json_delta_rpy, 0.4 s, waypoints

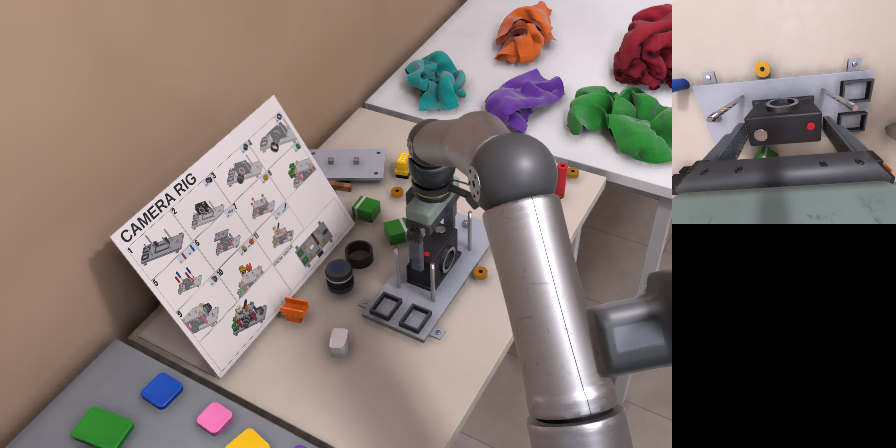R 472 -432 78, 0 0 -100, -1 100 0, 110. Base. Camera -17 444 1063, 46 -57 -68, -83 -55 -10

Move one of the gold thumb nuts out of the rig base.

{"arm": {"position": {"x": -29.4, "y": -10.7, "z": 62.0}, "rotation": {"roll": 0.1, "pitch": -4.1, "yaw": 0.0}, "grip": 0.64}}
